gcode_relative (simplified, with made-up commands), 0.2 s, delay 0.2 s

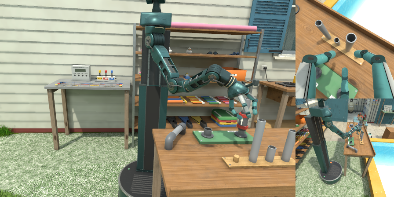R 513 462 213, 40 39 -83, 30 -91 -28, 57, tips 0 -36 152, 32 18 153, -32 18 152. Base. Camera 1332 65 502, -96 -7 -28, -9 100 4

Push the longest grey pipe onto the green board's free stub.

G91 G1 X1.2 Y0.2 Z-1.1 A0.0 B0.0 C0.0 S56.7
